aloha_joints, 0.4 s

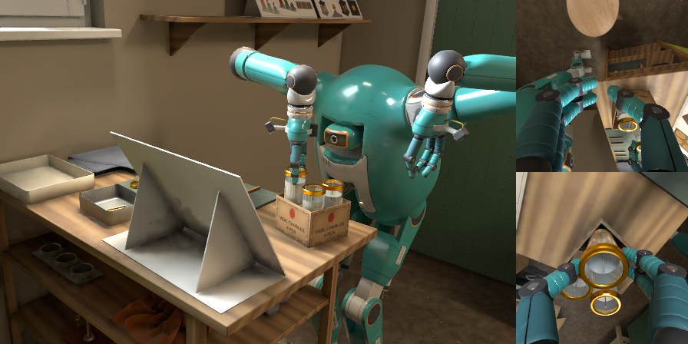R joints 128 23 -81 79 -72 88 42, 445 110 156, -2 -1 -100, -77 -64 2, 46, tips 0 -31 145, 12 32 147, -12 32 147. L joints 97 120 -59 123 -54 93 27, 320 370 215, -7 -16 -98, 99 -9 -6, 12, tips 0 16 146, 12 -14 146, -12 -14 146. Torso joints 417. Base. Camera 1279 912 546, -63 -71 -32, -76 65 4
[1.689, 2.090, -1.035, 2.152, -0.940, 1.616, 0.466, 0.10, 0.000, 0.016, 0.146, 0.012, -0.014, 0.146, -0.012, -0.014, 0.146, 2.236, 0.407, -1.419, 1.378, -1.261, 1.539, 0.740, 0.36, 0.000, -0.031, 0.145, 0.012, 0.032, 0.147, -0.012, 0.032, 0.147, 0.417, 0.000, 0.000, 0.000]

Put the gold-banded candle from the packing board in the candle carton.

[1.689, 2.090, -1.035, 2.153, -0.940, 1.616, 0.466, 0.10, 0.000, 0.016, 0.146, 0.012, -0.013, 0.146, -0.012, -0.013, 0.146, 2.197, 0.397, -1.444, 1.400, -1.296, 1.496, 0.755, 0.25, 0.000, -0.017, 0.141, 0.012, 0.019, 0.144, -0.012, 0.019, 0.144, 0.417, 0.000, 0.000, 0.000]
